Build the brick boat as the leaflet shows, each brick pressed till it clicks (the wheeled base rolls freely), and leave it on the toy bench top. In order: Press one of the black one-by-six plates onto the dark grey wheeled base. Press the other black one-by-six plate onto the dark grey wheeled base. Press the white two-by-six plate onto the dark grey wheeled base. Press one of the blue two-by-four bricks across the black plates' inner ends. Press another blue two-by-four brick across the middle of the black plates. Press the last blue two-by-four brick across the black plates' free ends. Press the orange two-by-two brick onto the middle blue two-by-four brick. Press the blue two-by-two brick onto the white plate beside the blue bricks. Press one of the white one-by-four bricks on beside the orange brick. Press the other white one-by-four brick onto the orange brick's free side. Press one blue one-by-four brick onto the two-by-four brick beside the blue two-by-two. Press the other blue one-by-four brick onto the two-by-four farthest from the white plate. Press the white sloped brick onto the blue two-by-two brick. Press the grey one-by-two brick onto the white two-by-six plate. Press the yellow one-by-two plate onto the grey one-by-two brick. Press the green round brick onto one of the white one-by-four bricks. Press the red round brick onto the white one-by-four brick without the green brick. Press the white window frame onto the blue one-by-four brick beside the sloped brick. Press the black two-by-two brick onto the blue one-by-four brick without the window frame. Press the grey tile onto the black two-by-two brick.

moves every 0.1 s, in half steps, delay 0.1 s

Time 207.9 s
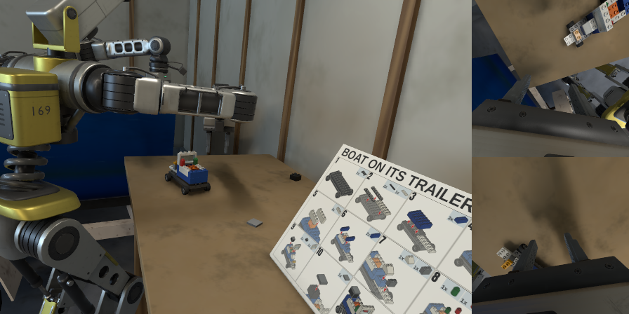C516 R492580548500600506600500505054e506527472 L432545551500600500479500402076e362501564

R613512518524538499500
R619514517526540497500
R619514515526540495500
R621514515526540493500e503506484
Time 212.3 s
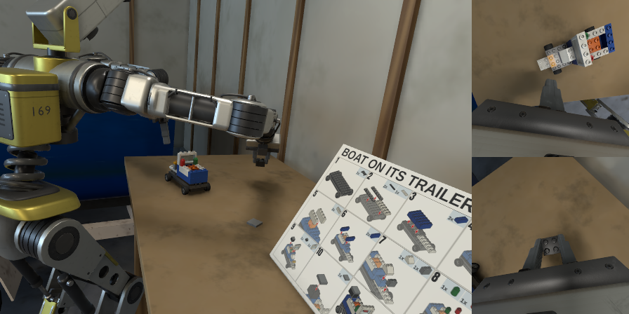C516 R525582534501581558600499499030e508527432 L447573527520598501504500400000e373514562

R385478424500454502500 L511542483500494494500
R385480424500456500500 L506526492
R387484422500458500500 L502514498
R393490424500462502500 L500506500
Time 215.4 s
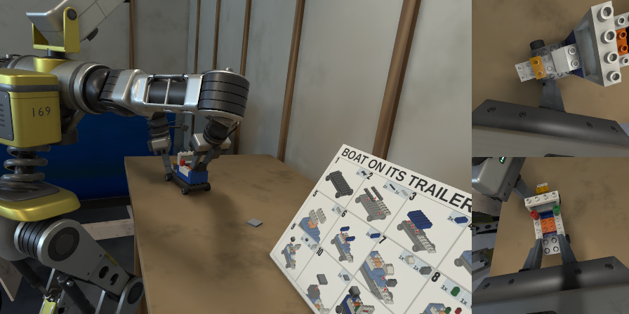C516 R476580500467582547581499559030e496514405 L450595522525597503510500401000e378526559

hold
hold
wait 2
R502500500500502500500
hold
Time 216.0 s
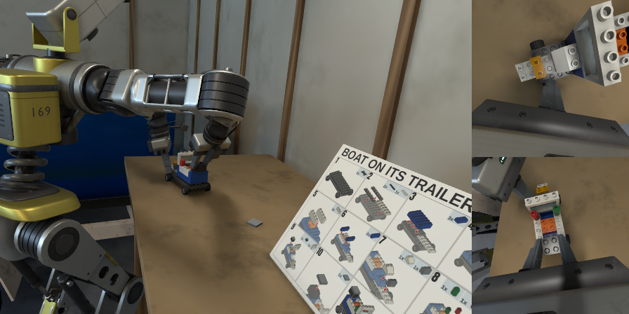C516 R476580500467582547581499559030e496514405 L450595522525597503510501401000e378526559

R502504498
R500508498
R500512500
R500516498
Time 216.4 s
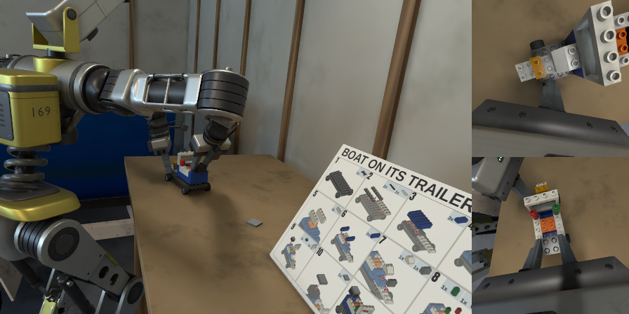C516 R477581500467582548581499558030e496514405 L450595522526597503510501401000e378526559

R502516498
R502518496
hold
hold
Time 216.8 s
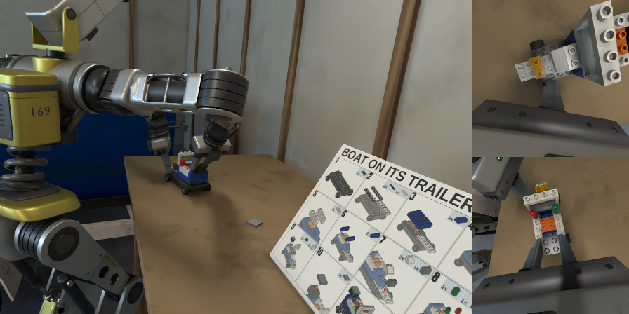C516 R477581500466581548581499558031e496514405 L450595522526597503510501401000e378526559

hold
hold
R502510498
R502504500496500498513e502512498
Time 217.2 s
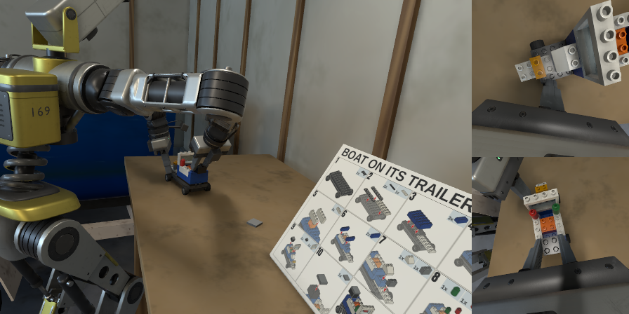C516 R477581500467581548581499558030e496514405 L450595521526597503510501401000e378526559

R500502500e502510500
hold
hold
hold
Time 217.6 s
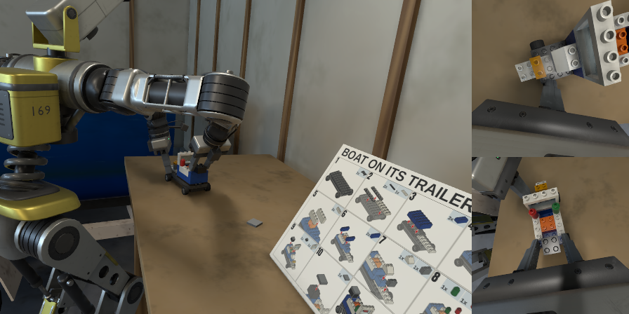C516 R477581500467582547581500558043e496515405 L450595522526597503510501401000e378526559

hold
hold
R502476500
R508456494498500500500
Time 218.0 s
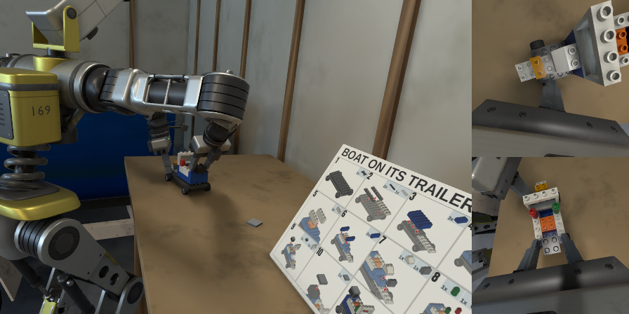C516 R477579500467582547581500558043e496515404 L450595522525597503510501401000e378526559

R534476464490494493500
R564508432479488483500
R581526417475484479500
R585534415473482480500
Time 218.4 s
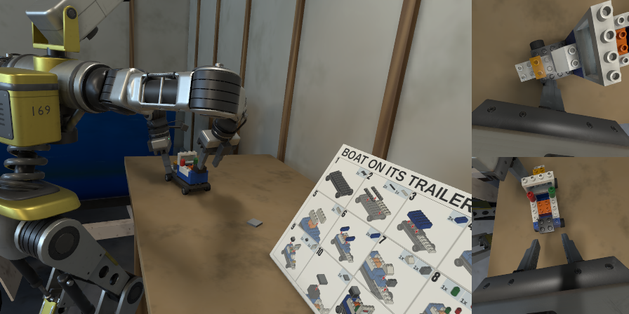C516 R486578489472589536578499563043e493513401 L450595522525597503510501401000e378526559

R585536415475484477500
R585538415475484475500
R583538415477484475500
R580536421479484475500e494494496
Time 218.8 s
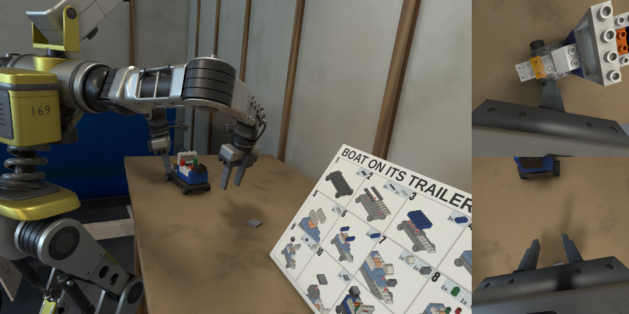C516 R505585470484598515569500572043e490509398 L450595522525597503510501401000e378526559

R566532432481488479500e496498496
R553526449485490483511
R536520466491494488500
R521514481496496494500
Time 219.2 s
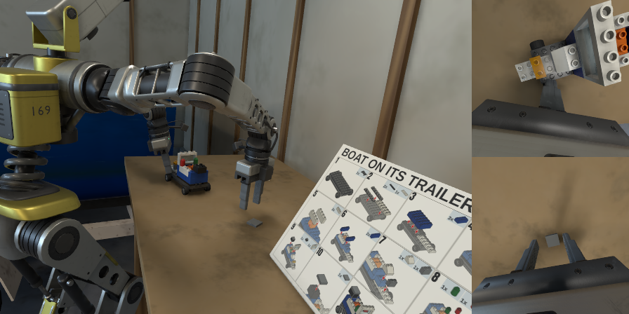C516 R518592457497600502562500578054e489508397 L450595522525597503510501401000e378526559

R512510491498498496500
R506506498
R502504500
R500502500
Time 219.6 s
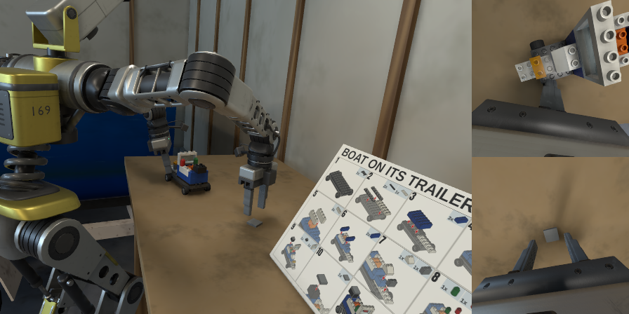C516 R520594455500600500561500579054e489507398 L450595522525597503510501401000e378526559

hold
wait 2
R502514502498498500500
R504528502
R502534502
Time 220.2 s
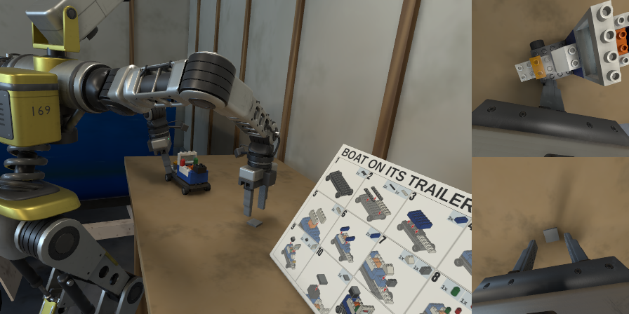C516 R521595455500600500561500580054e490508398 L450595522525597503510501401000e378526559

R500534500
R500524500500498498500
R500514500
R500506500500500500500
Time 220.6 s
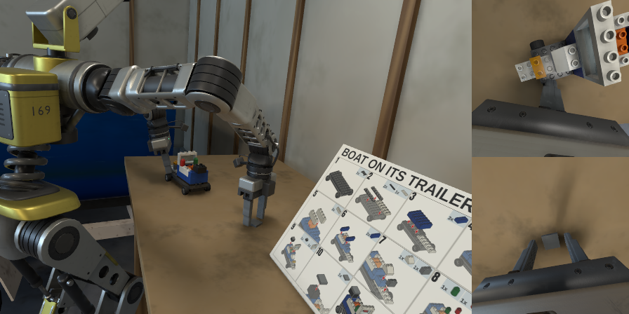C516 R521602455500600499560500580054e492509401 L450595522525597503510501401000e378526559

hold
hold
R502500500500500500460
R502500500500500500460
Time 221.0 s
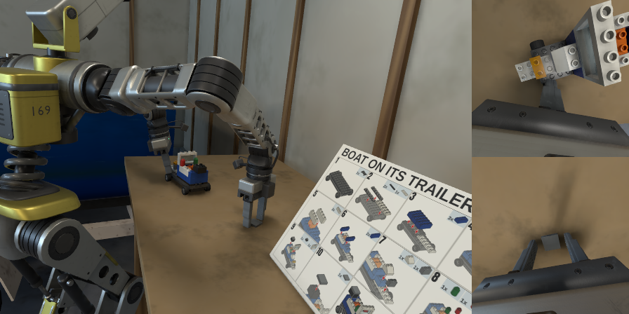C516 R521602455500600499560500580054e492509401 L450595522525597503510501401000e378526559

R500502500500500500460
R500502500500500500469
hold
hold
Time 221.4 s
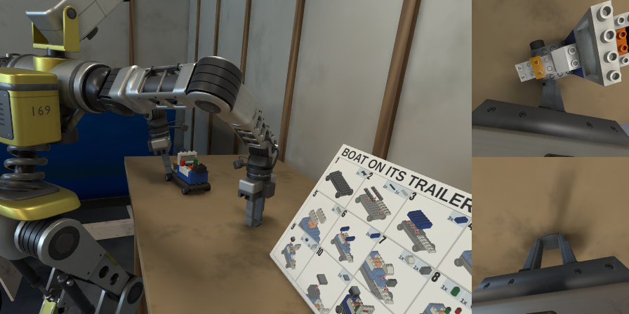C516 R521602455500600500560500580031e492509401 L450595522525597503510501401000e378526559

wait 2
R492480508500502500500
R481456519500504500500
R460440540500508500500
R441436559500512500500
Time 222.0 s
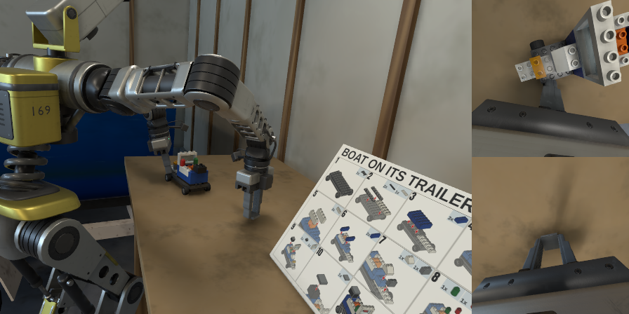C516 R516594459500600500563500578031e491508399 L450595522525597503510501401000e378526559

R432440570500514500500e515518515
R426444574500514502500e525528525
R424448576500516502500e537534544
R422452579500516500500
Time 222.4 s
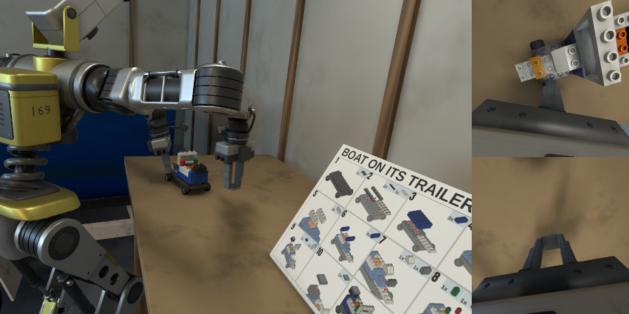C516 R502582473500600500570500572031e494511402 L450595522525597503510501401000e378526559

R421458581500516500500
R422464579500516502500
R430476568500516502500
R443486557500512500500
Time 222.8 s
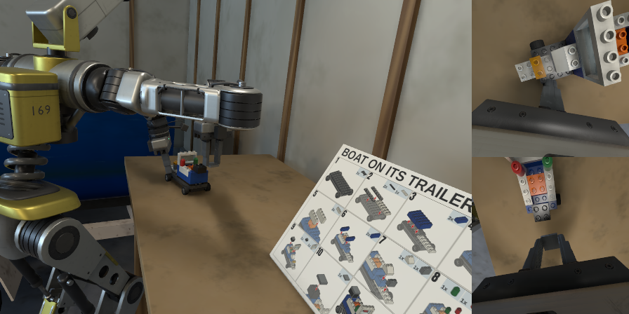C516 R485574491500600499578500563031e504520419 L450595522525597503510501401000e378526559

R460500540500508500500
R477508523502506502500
R491512511
R496510504
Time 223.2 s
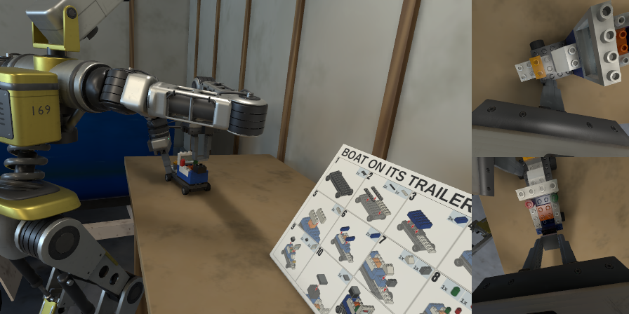C516 R478574498500600500581500558031e509527434 L450595522525597503510501401000e378526559

hold
hold
hold
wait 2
R502506500498500500500
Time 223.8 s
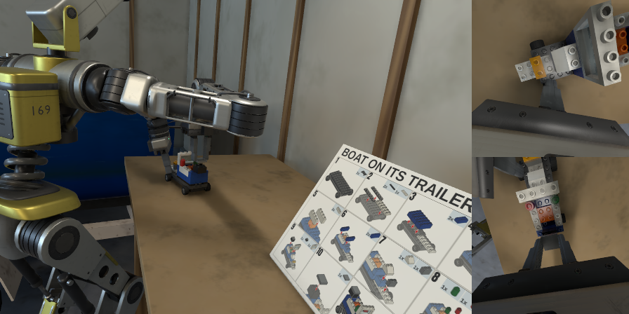C516 R478574499500600500581500558031e509527434 L450595522525597503510501401000e378526559

R502512500
R502512500
R500508500
R500506500
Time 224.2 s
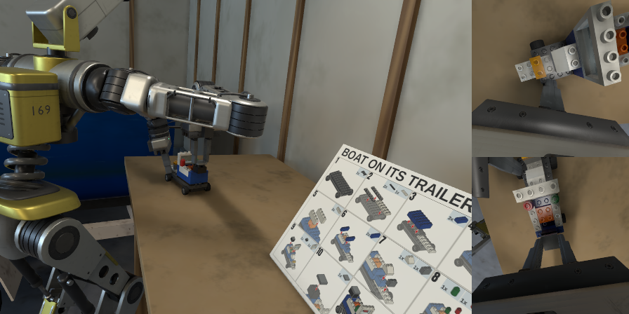C516 R478577498500600499581501558031e509527434 L450595522525597503510501401000e378526559

hold
hold
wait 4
R500504502
R500508502
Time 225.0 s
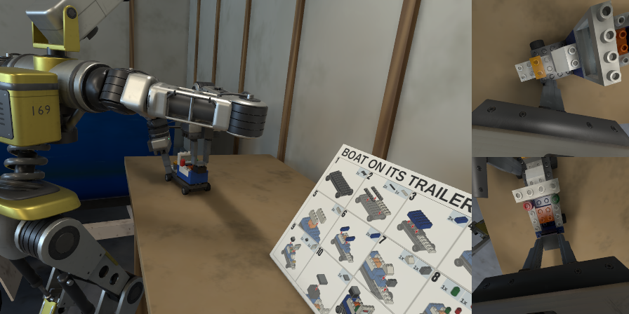C516 R478577498500600499581500558031e509528434 L450595522525597503510501401000e378526559

R500512500
R502516498
R502520498
R502518498
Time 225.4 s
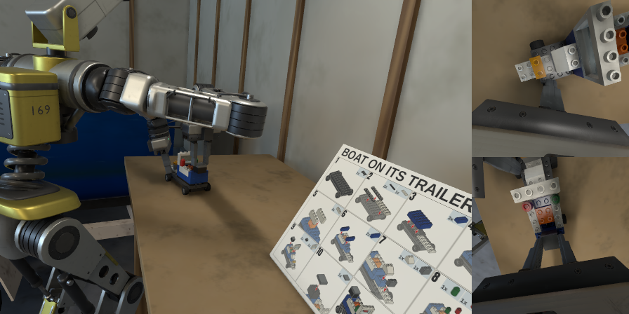C516 R478578498500600500581500558031e509528434 L450595522526597503510501401000e378526559

R502518498
hold
hold
hold
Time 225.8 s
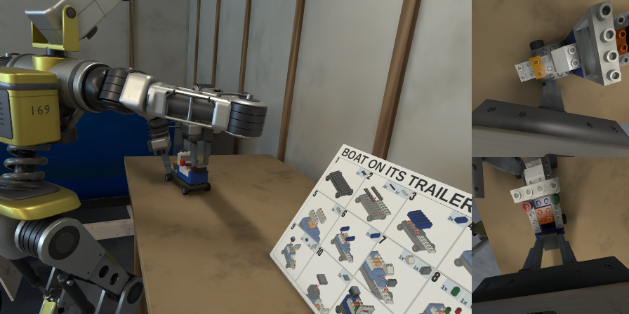C516 R478578498500600500581500558031e508528433 L450595522526597503510501401000e378526559

R502510498
R500504500498500500513
R500502500
hold
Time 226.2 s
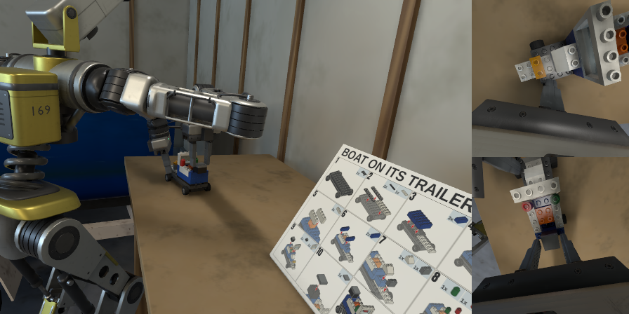C516 R478579498500600499581500558044e509528434 L450595522526597503510501401000e378526559

hold
hold
hold
R507486490 L495486510498500504500
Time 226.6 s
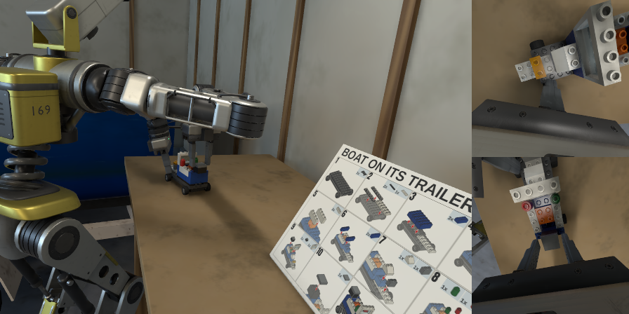C516 R478579498500600499581500558044e509528434 L450595522525597503510501401000e378526559

R519472475 L485464523498500506540
R535474448 L471452550499500512540
R550486421500500500516 L454456573497500518540
R559498408 L450464579497500520540
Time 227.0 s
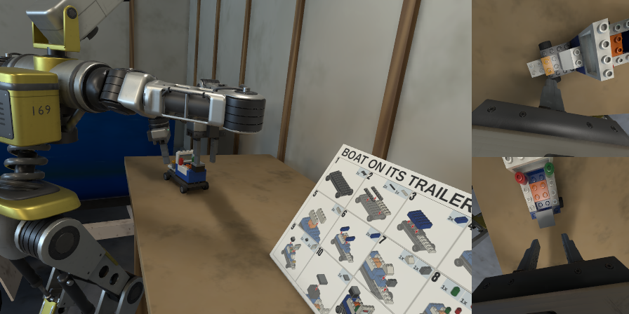C516 R483574490500600499581500558044e507523425 L445587530518598502510500401000e374522562

R559506410e436448390 L454470575497500518540e465474518
R550516423e441460419 L460476566499500516535
R539522442 L463482558499500516500
R526524462 L474490542499500512500
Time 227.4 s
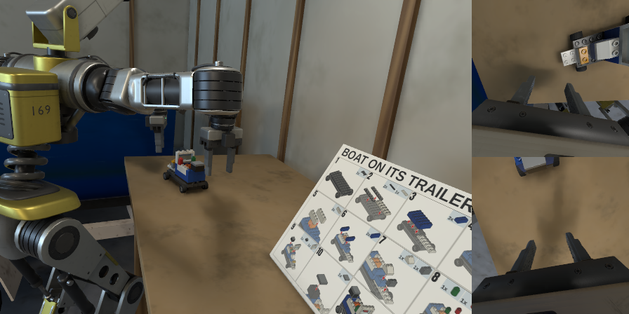C516 R496577470500600500581501558060e491510400 L434581547504600500510500401060e364516567

R513520481 L484496527500500506500
R506516494 L491502515500500504500
R502510498 L496504508
hold
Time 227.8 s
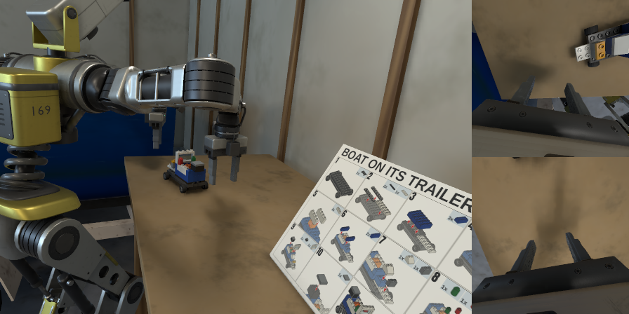C516 R498580468500600499581500558060e490509398 L432580551500600500510500401060e362516567

L500502500
hold
hold
hold
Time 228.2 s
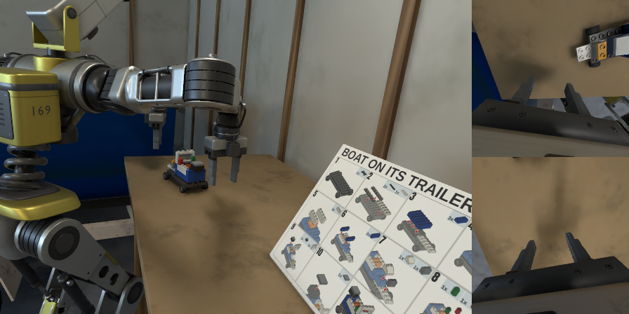C516 R498580468500600499581500558060e490509398 L432581551500600500510500401060e362516567

hold
hold
hold
hold
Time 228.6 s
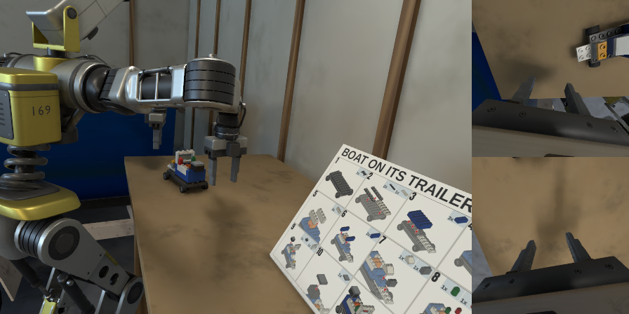C516 R498580468500600499581500558060e490509398 L432581551500600500510500401060e362516567

done
